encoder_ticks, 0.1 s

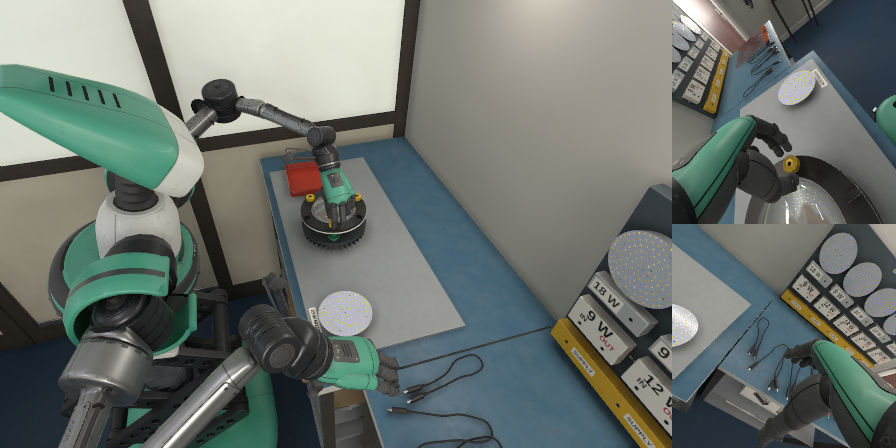R joints 113 110 -70 132 -87 79 -157, 387 -391 1017, 0 0 -100, 100 0 0, 96, tips 15 -12 123, 21 106 124, 4 106 125, -13 107 122, -28 104 102. L joints 122 53 -108 106 122 -55 -39, 493 101 912, 0 1 -100, -14 99 2, 30, tips 15 -24 124, 24 -69 125, 7 -70 125, -10 -40 66, -21 -39 59. Torso joints 167. Base. Camera 296 -664 1605, 19 72 -67, 96 -27 -1
3329,3298,1249,3545,1055,2951,263,96,15,-12,123,21,106,124,4,106,125,-13,107,122,-28,104,102,3437,2653,824,3253,3441,1420,1600,30,15,-24,124,24,-69,125,7,-70,125,-10,-40,66,-21,-39,59,167,0,0,2048

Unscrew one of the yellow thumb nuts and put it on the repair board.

3328,3299,1247,3545,1054,2949,262,96,15,-12,123,21,106,124,4,106,125,-13,107,122,-28,104,102,3367,2563,886,3104,3561,1229,1255,30,15,-24,124,24,-69,125,7,-69,126,-10,-40,66,-21,-39,59,168,0,0,2048
